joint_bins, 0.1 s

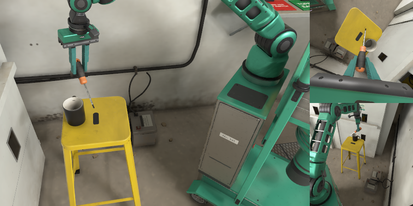R joints -51 47 -14 64 -16 60 -105, 821 496 868, 12 7 -99, 31 95 10, 33. Camera 157 1019 1452, 38 -63 -68, -83 -56 6

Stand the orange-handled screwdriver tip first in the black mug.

120 130 117 123 130 127 121 45
